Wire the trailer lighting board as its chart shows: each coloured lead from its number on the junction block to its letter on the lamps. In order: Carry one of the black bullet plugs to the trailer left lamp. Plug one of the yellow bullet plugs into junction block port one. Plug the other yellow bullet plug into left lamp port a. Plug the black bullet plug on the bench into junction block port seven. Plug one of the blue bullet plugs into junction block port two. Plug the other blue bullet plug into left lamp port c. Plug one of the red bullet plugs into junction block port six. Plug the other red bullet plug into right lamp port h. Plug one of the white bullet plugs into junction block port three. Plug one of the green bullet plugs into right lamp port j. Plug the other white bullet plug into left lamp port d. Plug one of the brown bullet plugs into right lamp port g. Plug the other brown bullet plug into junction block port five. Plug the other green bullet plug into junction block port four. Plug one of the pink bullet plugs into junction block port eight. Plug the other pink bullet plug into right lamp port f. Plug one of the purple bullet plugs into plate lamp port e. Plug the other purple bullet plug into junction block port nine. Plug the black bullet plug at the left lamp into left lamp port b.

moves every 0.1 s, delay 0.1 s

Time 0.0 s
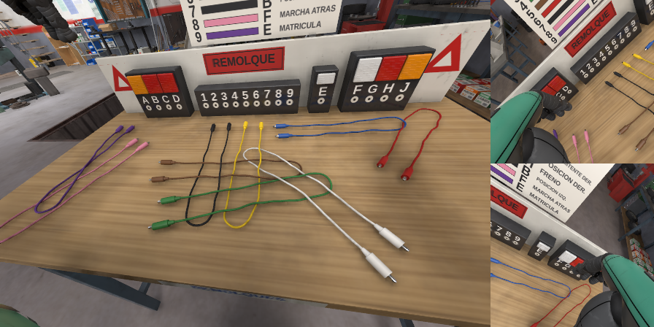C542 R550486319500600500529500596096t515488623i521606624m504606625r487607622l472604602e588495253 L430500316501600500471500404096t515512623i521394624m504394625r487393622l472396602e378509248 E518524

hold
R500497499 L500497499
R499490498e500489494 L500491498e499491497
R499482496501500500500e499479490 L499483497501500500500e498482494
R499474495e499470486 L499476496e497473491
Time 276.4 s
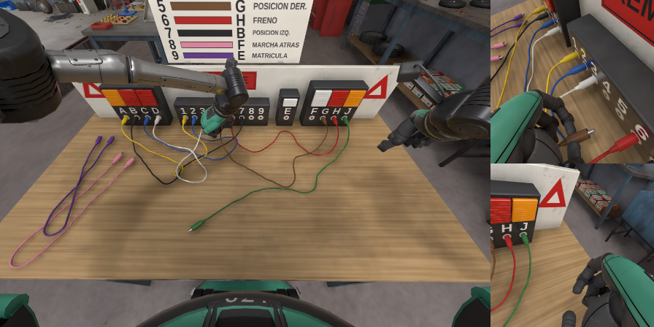C552 R588579328483597520576500564013t517527606i517567608m506543574r490540566l479539560e630533234 L482599365525591533597476492001t518466606i521444608m506454562r490456555l478458550e432521300 E500546

hold
hold
L500503506496497500500
L499506512492494500500
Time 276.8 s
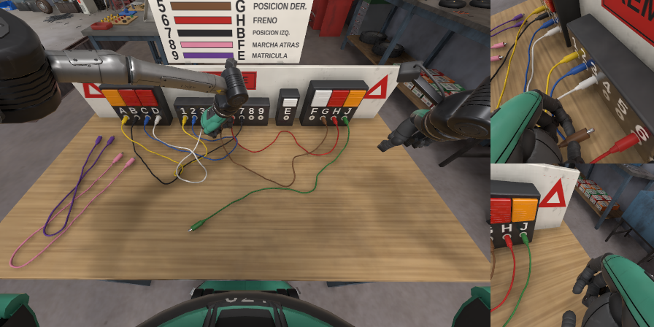C552 R588579328483597520576500564013t517527606i517567608m506543574r490540566l479539560e630533234 L482599365525591533597476492001t518465606i519444608m506454562r490456555l478458550e431521300 E500546

L499509517489492499500
L499509517489492499500t501489494i501511493m500501501r500501501l501500501
L500507515491494499500t502486493i502513492
L500504511494496499500t502484491i501515489
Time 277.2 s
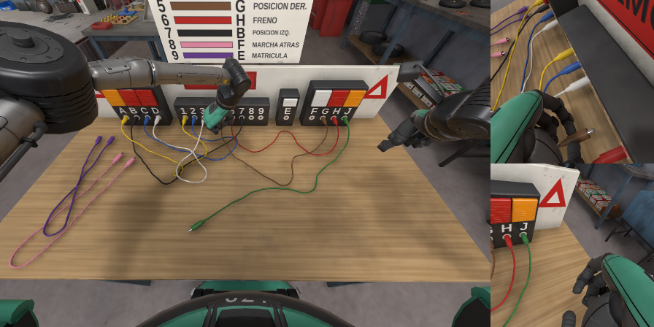C552 R588579328483597520576500564013t517527606i517567608m506543574r490540566l479539560e630533234 L482603371524595522597474506001t518466606i523444608m506455562r490457556l478458551e439527302 E500546

L499502508t503482489i499516488
L499500506t503480488i503518487
L500499506t503484491i503515490r500499499l500500499
L500500506t502489495i502511494m500499499
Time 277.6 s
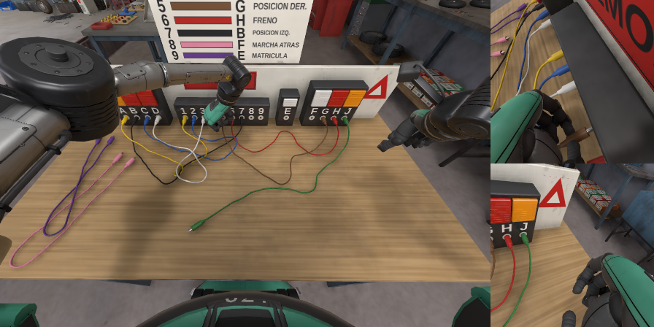C552 R588579328483597520576500564013t517527606i517567608m506543574r490540566l479539560e630533234 L482604375524595519596474509000t519465606i519444608m506455563r490457556l478458551e446531302 E500546

L500500507t501492496i502508495
L500500506
L500499505t501490495i502510494
Lt502488494i502512493m500501501
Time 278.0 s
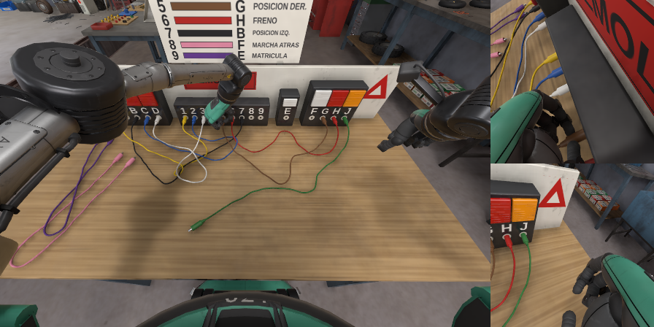C552 R588579328483597520576500564013t517527606i517567608m506543574r490540566l479539560e629533235 L482604377524595519596474509001t518465606i519444608m506454562r490456555l478458550e448532303 E500546

Lt502486493i502514491l500500501
Lt503484491i504516489
Lt503482490i504517488
L499499503t503480488i504519486
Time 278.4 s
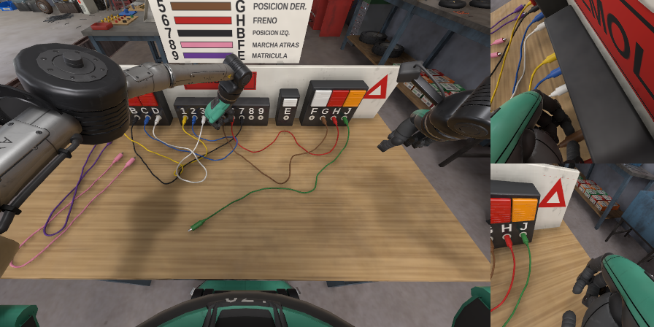C552 R588579328483597520576500564013t517527606i517567608m506543574r490540566l479539560e630533234 L482604377524595519596474509000t518465605i519444608m506455563r490456555l478458551e448532302 E500546

L499499506t504479488i505520486l501500500
L499500507
L500500508
L501499508
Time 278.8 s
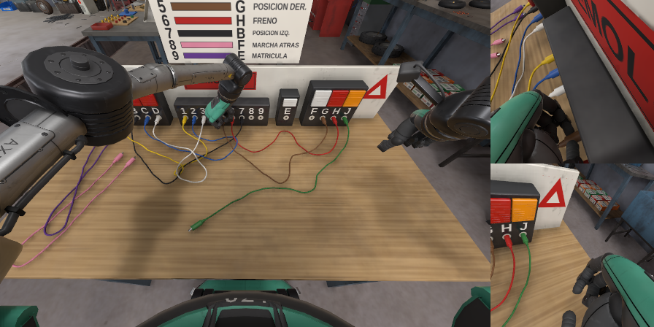C552 R588579328483597520576500564013t517527606i517567608m506543574r490540566l479539560e630533235 L482604378524595519596474509000t517464605i519444608m506455563r490456555l478458551e450533303 E500546

L500499508
L499500507
L497500506
L496500506
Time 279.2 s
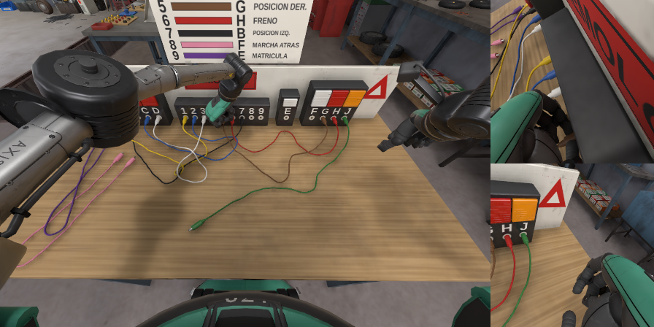C552 R588579328483597520576500564013t517527606i517567608m506543574r490540566l479539560e630533235 L482604380524595519596474509000t517464605i518443608m506455563r490456555l478458551e452534303 E500546

L497500506
L498500507
L500500507
Lt505480487i505521485
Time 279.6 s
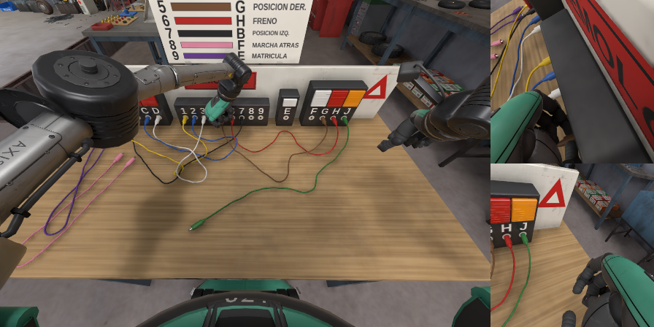C552 R588579328483597520576500564013t517527606i517567608m506543574r490540566l479539560e630533235 L482604380524595519596474509000t516464605i518443608m506455563r490456555l478458551e452534303 E500546

L500500506
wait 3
L500500503
L500500500t504485491i504517489
L500500500499500500500t501494497i501506497
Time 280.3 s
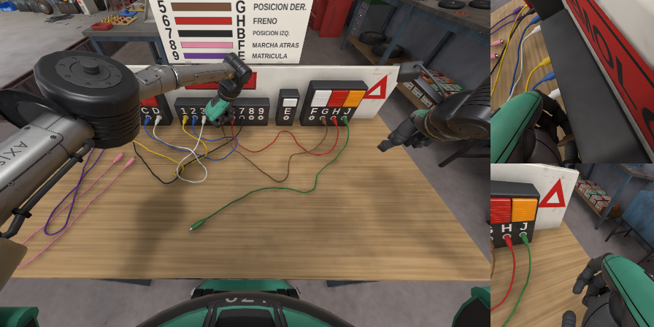C552 R588579328483597520576500564013t517527606i517567608m506543574r490540566l479539560e630533235 L482604380524595519596474509000t516464605i518443608m506455563r490456555l478458551e451533303 E500546

L500500500t499500500i500500501
Lt500501500i500499500
Lt500502500i500499499
Lt500503501i500498499
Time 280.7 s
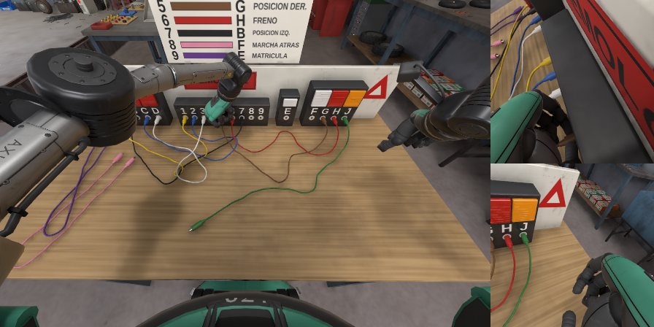C552 R588579328483597520576500564013t517527606i517567608m506543574r490540566l479539560e630533234 L482604379524595519596474509002t515465606i518441609m506455563r490456555l478458551e451533302 E500546

Lt500505500i500497499
Li500497500
Lt500501499
hold
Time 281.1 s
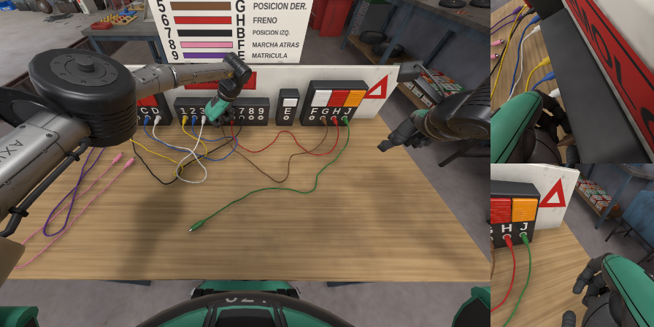C552 R588579328483597520576500564013t517527606i517567608m506543574r490540566l479539560e630533234 L482604379524595518596474509007t515469606i518438608m506455563r490456555l478458551e451533302 E500546

hold
L499498499i499499500m500501503r500501502l500501501
L499496498t501499501m500501504
L497490495t501500501i500499500m500501505l500501501
L497485492500499500500m500500506r500503504l501502505
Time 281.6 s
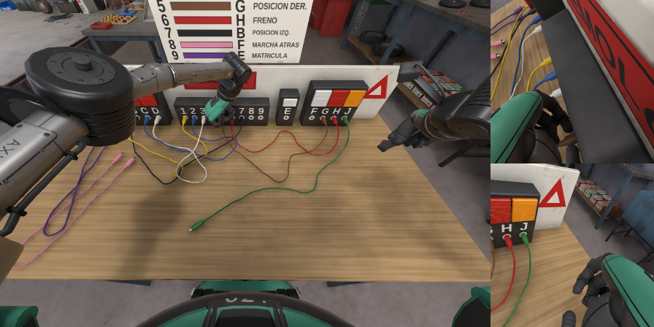C552 R588579328483597520576500564013t517527606i517567608m506543574r490540566l479539560e630533234 L482603379524595518596474509007t515469605i518437608m506456565r490457557l478459552e450533302 E500546

L497481484501495501500t501500500m500500506r500503504l500501504
L498482475501490502500t501503500i500498500m500500505r500501506l500501503
L499483460502478503500t501504500i500497499m500500503r500500504l500500502
L499485449502467505500m500500502r500499503
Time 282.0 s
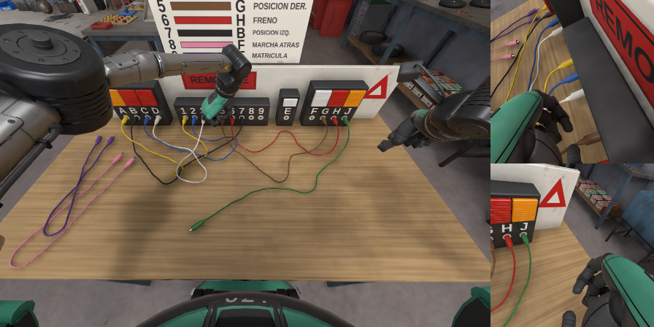C552 R588579328483597520576500565013t517527606i517567608m506543574r490540566l479539560e630533234 L481597373521595521596475515008t517469606i518436608m506457572r490460561l478460556e443527302 E500546

L499488444501460506500i499498500r500500502l501500502e492487498
L499492446500459507500r500500502e497493499
L499496449499458507500l500500502
L499499450498458507500l500500502
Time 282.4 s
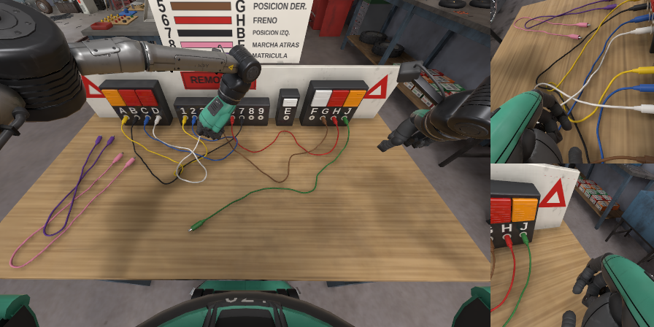C552 R588579328483597520576500564013t517527606i517567608m506543574r490540566l479539560e630533234 L479592353502596529579480558013t517472606i517433608m506457574r490459565l479461558e438521301 E500546

L499500450498458506500e491501499
L498501450497458506500e490495498
L498502451496458506500e486495497
L498504451495458505500
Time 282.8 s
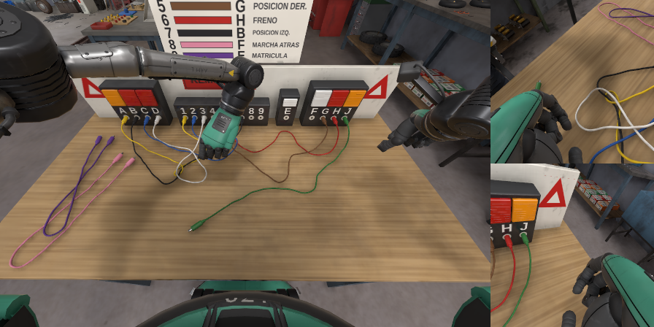C552 R588579328483597520576500564013t517527606i517567608m506543574r490540566l479539560e630533234 L478592332479595522536487592013t517472606i517433608m506457574r490460566l478461560e435521301 E500546

L497506450494458504500
L496507449494458503500
L495510446494457503500
L495512444494459502500
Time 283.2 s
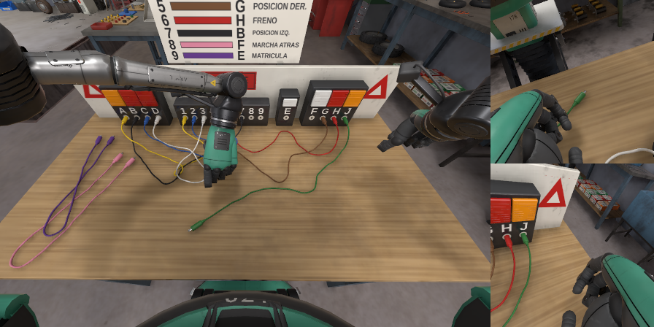C552 R588579328483597520576500565013t517527606i517567608m506543574r490540566l479539560e629533234 L476594309466594496474495597013t517472606i517433608m506457574r490460566l478461560e420522297 E500546

L496513450495469501500
L497513461496481500500
L498513475497491499500
L499511486
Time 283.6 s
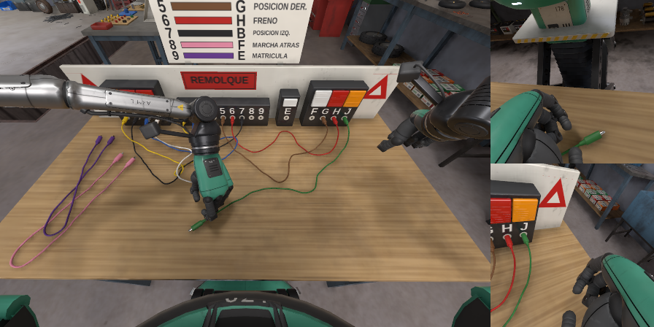C552 R588579328483597520576500565013t517527606i517567608m506543574r490540566l479539560e630533234 L475599291469593479441499581013t517472606i517433608m506457574r490460566l478461560e408525291 E500546

L500507495
hold
hold
hold
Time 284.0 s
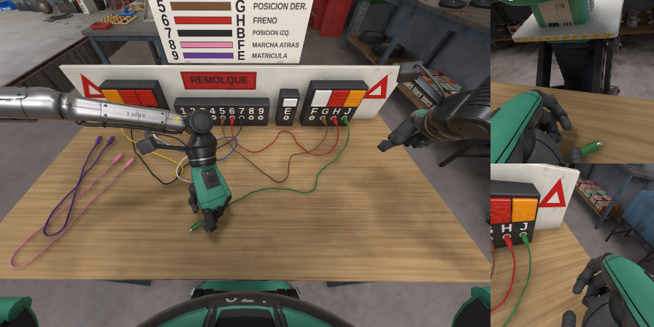C552 R588579328483597520576500564013t517527606i517567608m506543574r490540566l479539560e630533234 L475602289470593477440500580013t517472606i517433608m506457574r490460566l478461560e407526291 E500546

L497514500
L493527500
L493529499
L496520499
